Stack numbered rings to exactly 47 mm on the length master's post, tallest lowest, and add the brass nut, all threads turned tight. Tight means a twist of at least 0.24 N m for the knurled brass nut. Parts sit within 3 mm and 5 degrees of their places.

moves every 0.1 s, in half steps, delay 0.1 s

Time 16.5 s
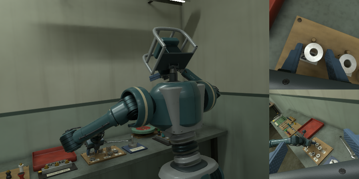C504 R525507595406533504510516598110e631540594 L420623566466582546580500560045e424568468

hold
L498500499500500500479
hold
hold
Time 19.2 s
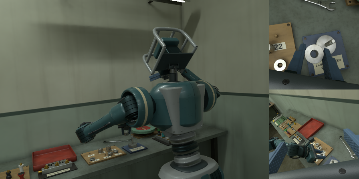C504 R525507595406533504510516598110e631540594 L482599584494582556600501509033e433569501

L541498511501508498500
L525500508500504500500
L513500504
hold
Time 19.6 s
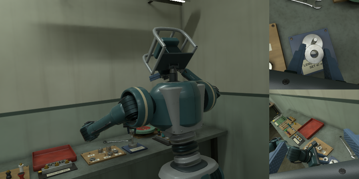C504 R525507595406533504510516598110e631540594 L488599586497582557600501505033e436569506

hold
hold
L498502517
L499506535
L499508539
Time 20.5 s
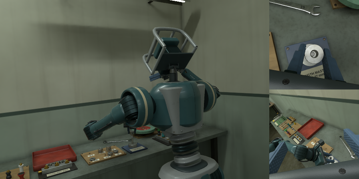C504 R525507595406533504510516598110e631540594 L488603594497582557600501505033e439570509

L500530500
L500538500
L498546499
L500548500
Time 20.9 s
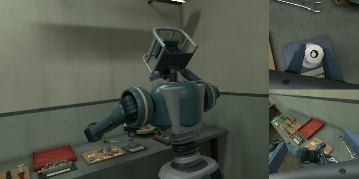C504 R525507595406533504510516598110e631540594 L488610594497582557600501505033e440574508

L500540500
L499530502
L499520502500500500512
hold
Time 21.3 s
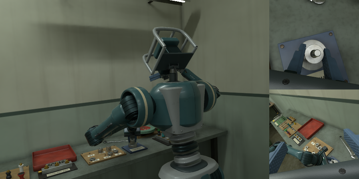C504 R525507595406533504510516598110e631540594 L488618594497582557600501504033e441576506

hold
hold
L501500498
hold
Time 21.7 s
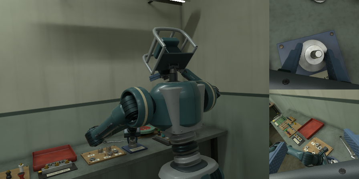C504 R525507595406533504510516598110e631540594 L488619595497582557600501504045e441577506

hold
hold
L500482496
L500462491
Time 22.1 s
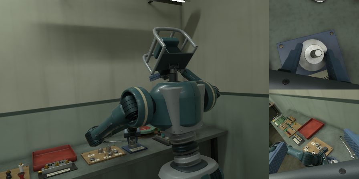C504 R525507595406533504510516598110e631540594 L488617594497582557600501505045e441576506

L501440485
L498428477
L479436465500494500500
L457456450498488499500
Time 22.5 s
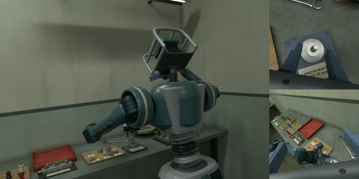C504 R525507595406533504510516598110e631540594 L486604589496582557600501506045e437571505

L438488444498486499500e460484445
L427512440498482499497
L425524439496480500500
L425524439496482500500
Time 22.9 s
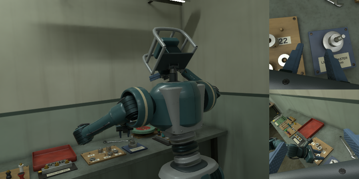C504 R525507595406533504510516598110e631541594 L471604576489583554598500519042e428569490

L429524444498484499500
L434520448498484499500
L446516456497486501500
L455514465497488501500
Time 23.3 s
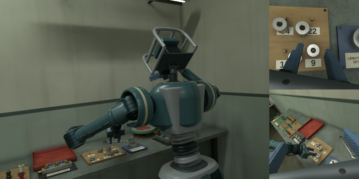C504 R525507595406533504510516598110e631540594 L457608564483584551595501531042e424567474

L469510476498492499500
L479506483500494500500
L489504490
hold
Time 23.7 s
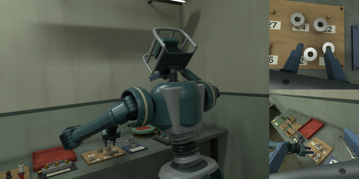C504 R525507595406533504510516598110e631540594 L452610560481584550594501535042e423566469

hold
L499520502
L499538502
L500544500e506510501
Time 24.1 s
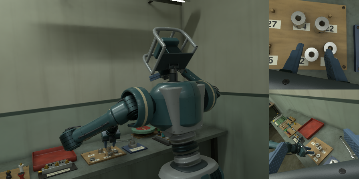C504 R525507595406533504510516598110e631540594 L452614560481584550594501535042e424567469

L500544500
L499536502
L500526500
L500514500
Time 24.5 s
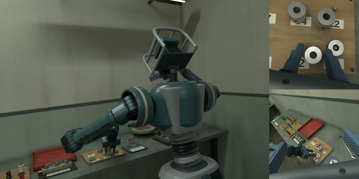C504 R525507595406533504510516598110e631540594 L451622560481584550594501535042e425569468

hold
hold
L500500500500500500482
hold
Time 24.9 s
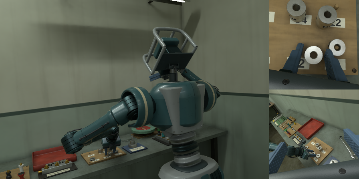C504 R525507595406533504510516598110e631540594 L452623560481584550594501535040e425570468

hold
hold
hold
hold
L500482500
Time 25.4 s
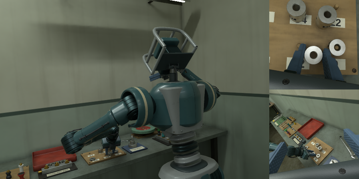C504 R525507595406533504510516598110e631540594 L452623560481584550594501535033e425570468

L500460500
L502436501500504500500
L506422501500510500500
L519416511500514500500
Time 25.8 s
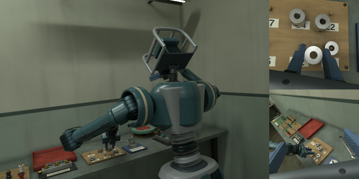C504 R525507595406533504510516598110e631540594 L452610561483584551595501532033e423565469

L536424526500516500500
L559448544498516499500e505494573
L573474555500516500500
L579490558500516500500
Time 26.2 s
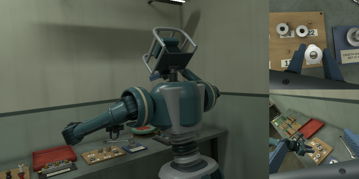C504 R525507595406533504510516598110e631540594 L464598569489585552598501520033e424564483

L579498558500516500500
L573500555500514500500
L567500550502512501500
L558498541502510501500
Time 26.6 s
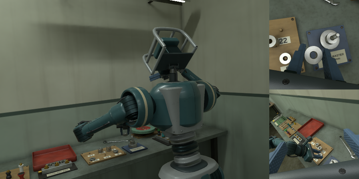C504 R525507595406533504510516598110e631540594 L480598582494585553600501509033e432567501

L546498533500508500500
L533498525501506498500
L522500515
L510500507500502500500
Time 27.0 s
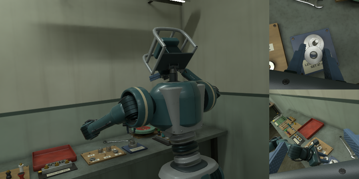C504 R525507595406533504510516598110e631540594 L488598587497585553600500505033e436568508

L502500501
hold
hold
L498504517
L497506534
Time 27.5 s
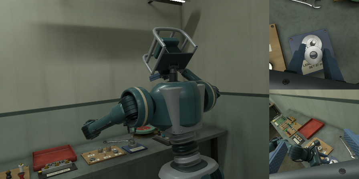C504 R525507595406533504510516598110e631540594 L488598588497585553600501504033e437568509

L499510535
L498514528
L499518515
L498522504
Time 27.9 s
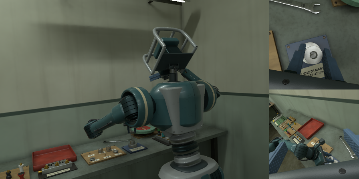C504 R525507595406533504510516598110e631540594 L488601595497585553600501504033e440568512

L500528500
L498532499
L500534500
L500534500
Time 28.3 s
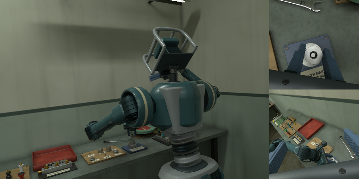C504 R525507595406533504510516598110e631540594 L488607595497585553600501504033e440571510

L500526500
L500518500500500500512
L500510500
L500504500
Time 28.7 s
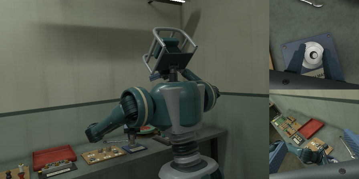C504 R525507595406533504510516598110e631540594 L488613595497585553600501504042e441573509

hold
hold
hold
L499482493
L498462486
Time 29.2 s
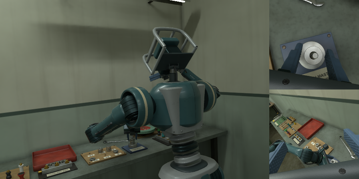C504 R525507595406533504510516598110e631540594 L488613595497585553600501504045e440573509

L493446474
L483442463e469472481
L457462450500496500500e456476457
L432490443500492500500
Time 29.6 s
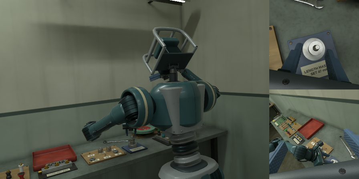C504 R525507595406533504510516598110e631540594 L484601588497584553600501505045e434567504

L421508442500492500500
L419514443500494500500
L419516443500494500500
L421514444500492500500
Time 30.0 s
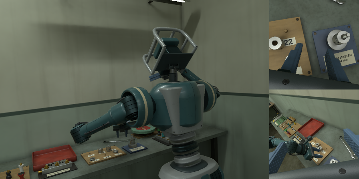C504 R525507595406533504510516598110e631541594 L467603575494584553599501510045e425566484

L419514443500492500500
L419514443500492500500
L421514444500492500500
L421514444500494500500
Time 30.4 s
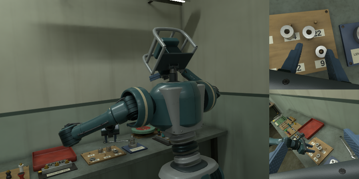C504 R525507595406533504510516598110e631541594 L449606562490584553599501516045e421560464

L425512448501494498500e496456425
L430512451500494500500
L442510459500494500500
L453508468
